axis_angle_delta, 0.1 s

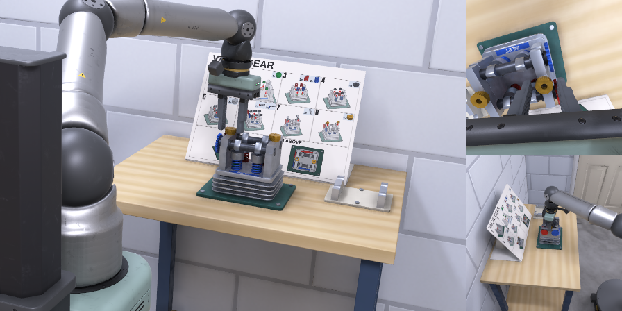R 642 -67 151, 1 0 -100, 17 99 0, 36. Camera -808 -461 545, 92 24 -29, 28 -96 8

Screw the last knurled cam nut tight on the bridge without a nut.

position: 0.0 0.0 0.3
